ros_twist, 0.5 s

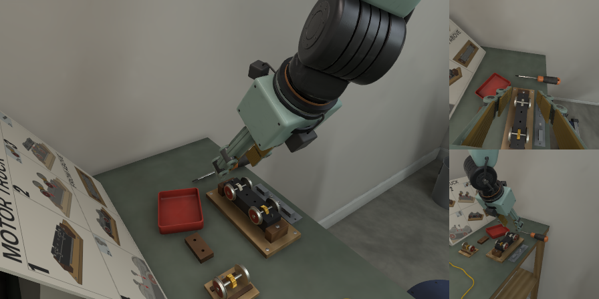R 656 -474 116, 0 -57 -82, -100 0 0, 73. Camera 976 -64 477, -48 -69 -54, -82 57 0

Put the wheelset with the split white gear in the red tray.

twist: {linear: {x: 0.000, y: 0.004, z: -0.024}, angular: {x: 0.00, y: 0.00, z: 0.00}}
gripper: {position: 0.069}
